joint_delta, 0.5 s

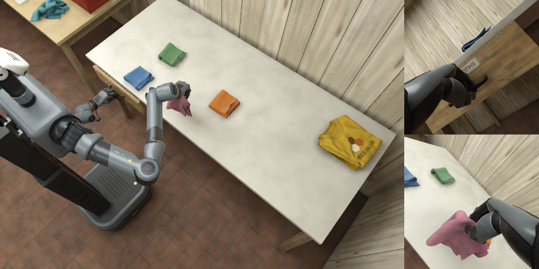R joints 22 74 -28 123 55 -60 35, 565 -264 990, 0 0 -100, 96 27 0, 2, tips 23 43 121, 25 64 126, 6 59 125, -13 53 121. L joints -32 -1 -14 89 11 24 -15, 425 215 686, 71 1 -71, -71 0 -71, 0, tips 16 -45 121, 24 -56 123, 6 -55 122, -14 -58 121. Torso joints 685. Base. Camera 60 -928 2230, 30 32 -90, 66 -75 -4

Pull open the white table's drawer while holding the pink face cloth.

R495504504504501503500498t499527486i498475490m500489494r500500500 L402524468547484556513501t505472484i498517492m500506497r500504499 B500500500
